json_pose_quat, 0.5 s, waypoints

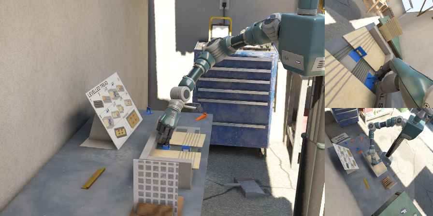R 538 -218 101, 33 -7 -94, 47 88 10, 0, tips 15 40 124, 24 52 125, 7 52 125, -10 41 57, -22 41 52. Base. Camera 1113 1320 809, -32 -89 -32, -94 34 1
{"arm": {"position": [0.538, -0.218, 0.101], "rotation": [0.169, 0.249, 0.953, 0.007], "gripper": 0.000, "thumb": [0.015, 0.040, 0.124], "index": [0.024, 0.052, 0.125], "middle": [0.007, 0.052, 0.125], "ring": [-0.010, 0.041, 0.057], "little": [-0.022, 0.041, 0.052]}, "base": [0.000, 0.000, 0.000]}

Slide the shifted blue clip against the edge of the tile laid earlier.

{"arm": {"position": [0.548, -0.198, 0.099], "thumb": [0.017, 0.053, 0.118], "index": [0.022, 0.045, 0.123], "middle": [0.005, 0.045, 0.122], "ring": [-0.011, 0.042, 0.056], "little": [-0.021, 0.041, 0.052]}}
